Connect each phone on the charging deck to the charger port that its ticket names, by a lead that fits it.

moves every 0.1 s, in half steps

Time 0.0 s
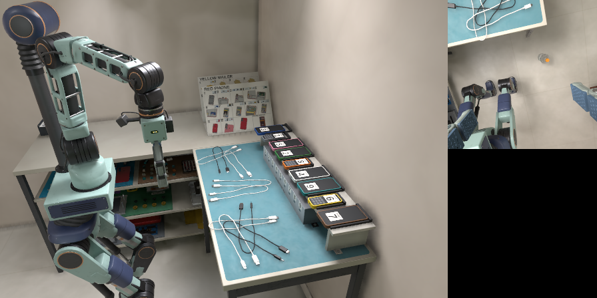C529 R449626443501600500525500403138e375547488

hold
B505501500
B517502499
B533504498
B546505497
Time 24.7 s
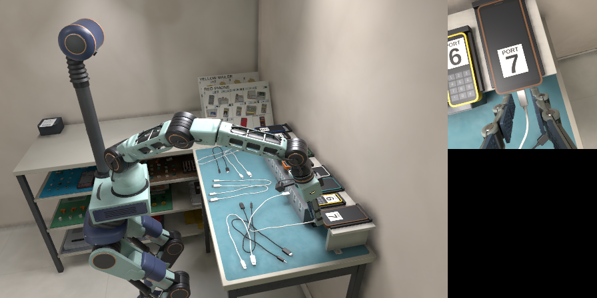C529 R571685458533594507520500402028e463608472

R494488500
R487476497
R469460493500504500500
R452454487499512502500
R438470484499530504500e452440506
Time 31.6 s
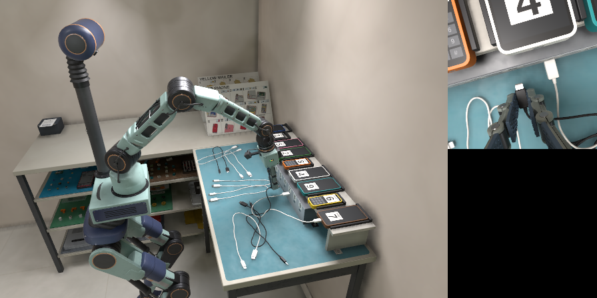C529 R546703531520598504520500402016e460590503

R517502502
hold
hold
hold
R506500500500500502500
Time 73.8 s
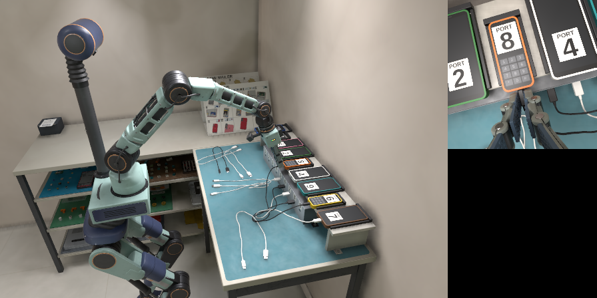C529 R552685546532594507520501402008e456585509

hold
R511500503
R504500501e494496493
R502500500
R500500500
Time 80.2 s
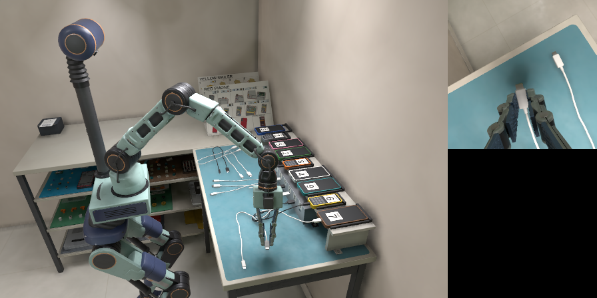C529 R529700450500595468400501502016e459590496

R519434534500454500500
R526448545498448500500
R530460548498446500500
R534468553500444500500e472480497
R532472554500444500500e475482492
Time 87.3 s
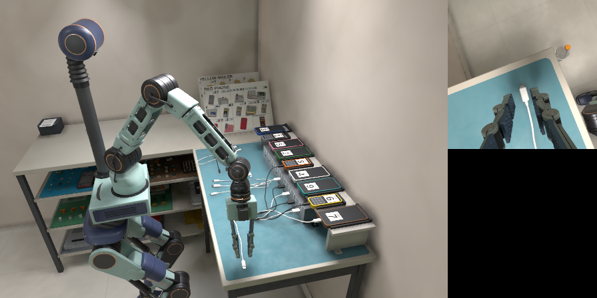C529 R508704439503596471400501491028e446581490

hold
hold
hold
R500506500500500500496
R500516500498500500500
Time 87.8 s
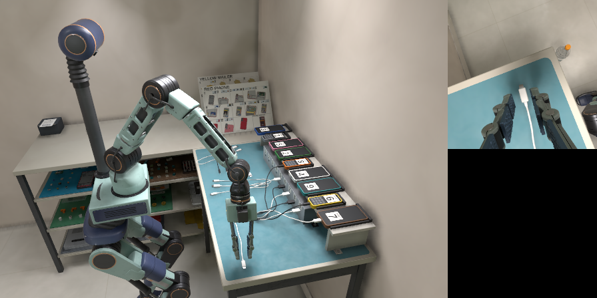C529 R508705439503596471400501491025e446581490

R500528500
R500534500496498499500
R500528500
R500518502
R500510500
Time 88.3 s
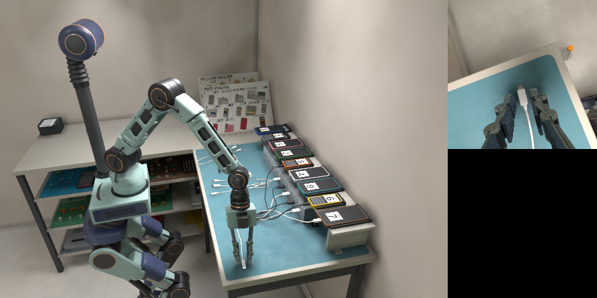C529 R508712439504595469400501490024e450584490

hold
hold
R500500500500500500476
hold
hold
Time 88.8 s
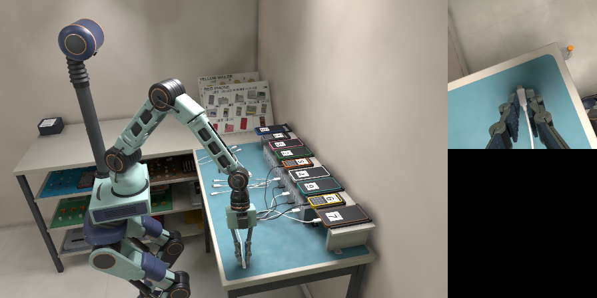C529 R508712439504595469400501490013e451584490

hold
hold
hold
R500484500
R503466503500498500500
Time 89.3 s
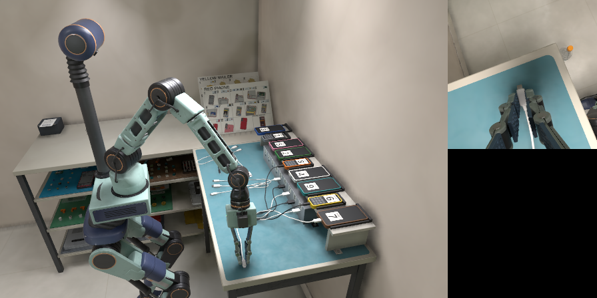C529 R508710439504595469401501490012e450584491

R510446516500488500500
R522438530500478500500
R537446549500466500500
R546462563500454500500
R550476568498448500500
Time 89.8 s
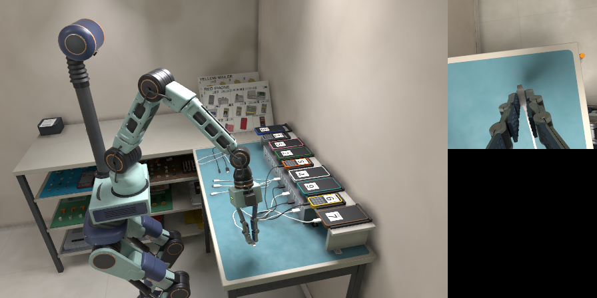C529 R517697451514595471408501460012e442577494

R550480568500446500500
R547484565500446500500
R546484563500444498500
R546486563500442498500
R544486561502442500500e494502475
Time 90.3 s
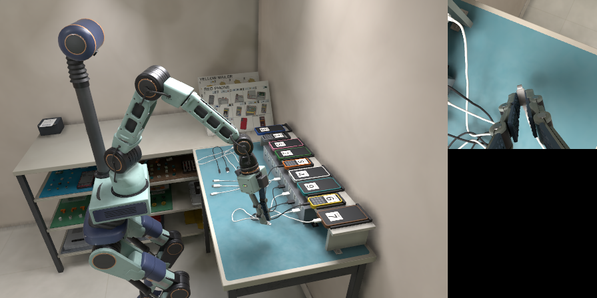C529 R530692469527594480441500419012e440576495

R544486561502444500500e497504472
R544484561500444498500e502508475
R547484567500442498500
R547486567502444500500
R550484568502448500500
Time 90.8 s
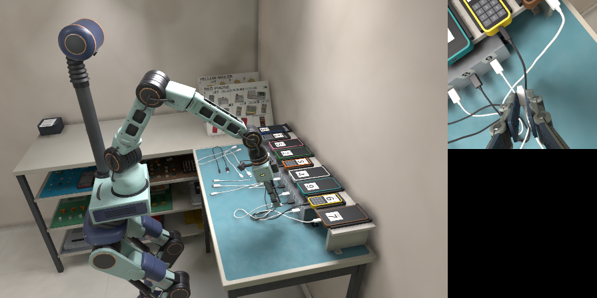C529 R542688486534594497490501400012e441578488

R552484569501450498500
R556486567500458498500
R558488558500468500500
R549496541500482500500
R535502518
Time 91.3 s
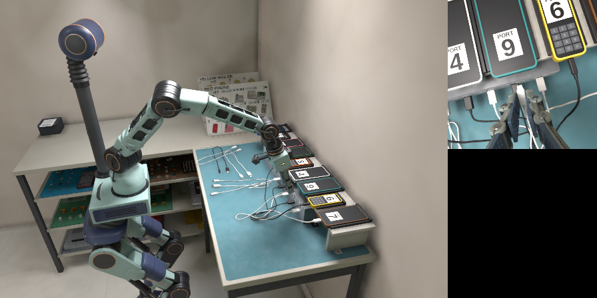C529 R556685501533594507520500402012e451586485

R520502505
hold
hold
hold
R504498501
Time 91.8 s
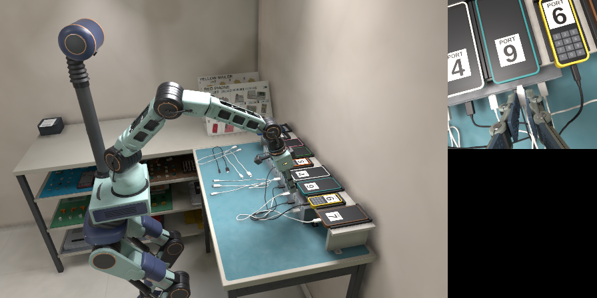C529 R558685501534594507519500402012e453588486

R511498501500500502500
R513500503
R511502501
R511500501
R513500503
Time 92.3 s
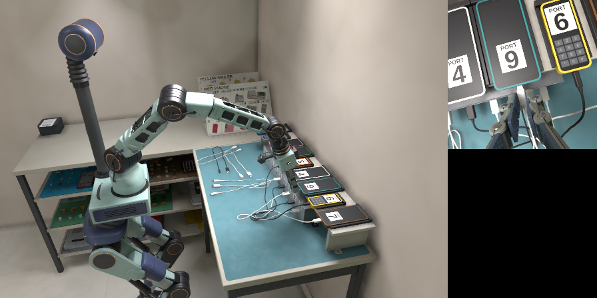C529 R560685502533594507520501402012e455590486

R513500503
R515500502
R517500504
R517500504
R519500503
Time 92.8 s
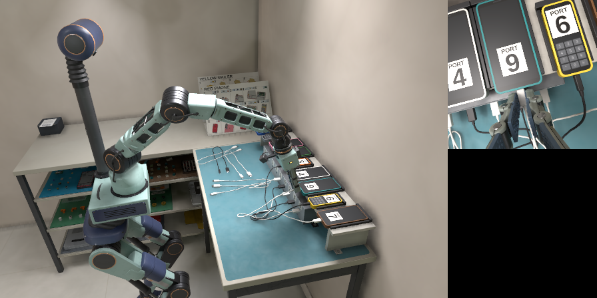C529 R562685502531595507520501402012e457592487

hold
R513500503
R504500501
R502500501
R500500500
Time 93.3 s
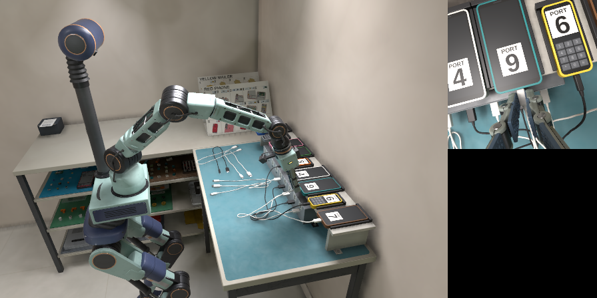C529 R562685502533594507520501402012e457591487

hold
hold
R502500501500500500516
hold
R500500500
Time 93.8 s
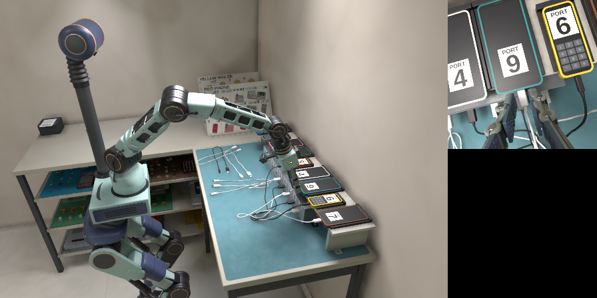C529 R562685502533594507520501402027e457591487

hold
hold
hold
R498494499
R491482498
R481466507500502500500
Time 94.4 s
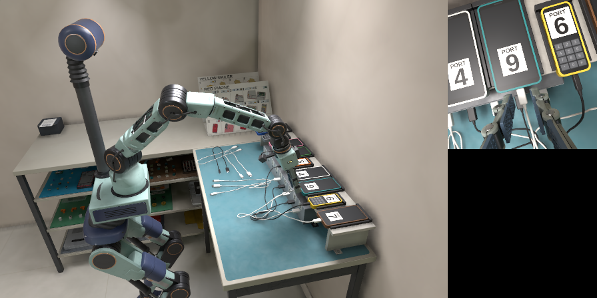C529 R561683502533594507519501402028e455590486

R469452524500504500500
R458458547500512500500
R454482571500524500500e468460547
R456504581500532502500
R459512582500538502500
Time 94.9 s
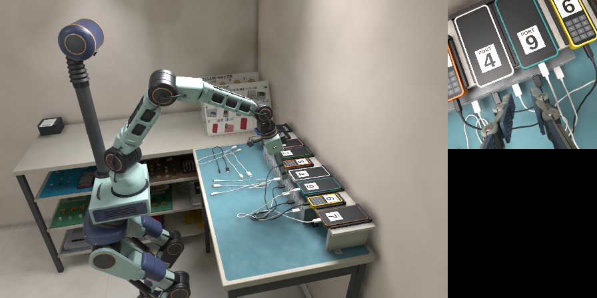C529 R550676516534594502503501400028e447579497

R460514580498542500500
R462514579498544500500
R463512575500544500500
R462512571502546501500
R461512574502548501500
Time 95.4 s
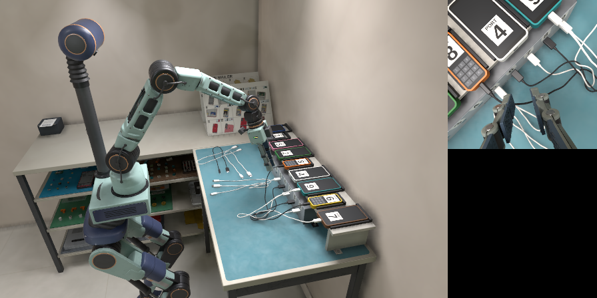C529 R539680537531594489463501407028e444576515

R462514573500548500500
R462514573500546500500
R462512573500546500500
R462514573500546502500e516520548
R462518578500544502500e518524549
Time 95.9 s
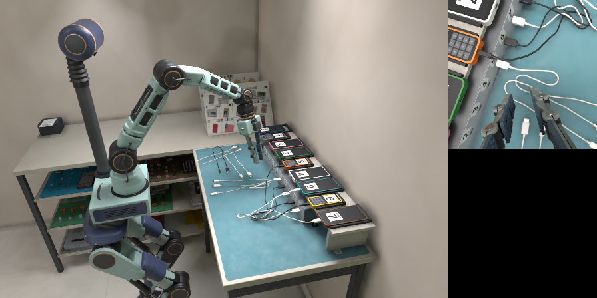C529 R528684558522595477426501432028e447580530

R462526573500542500500e517528551
R464540571500540500500
R472558554500534500500
R485574531502528500500
R494568510502518500500
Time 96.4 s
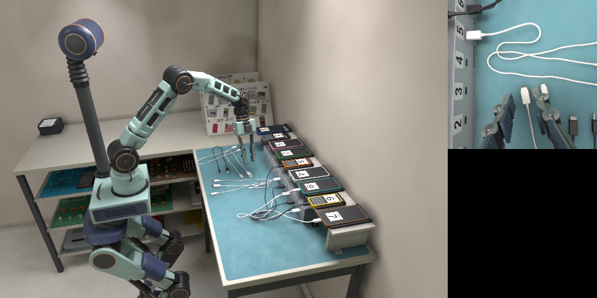C529 R520697573512595470408500461028e452589544

R499548502
R500528502
R500512500500500500500
hold
hold
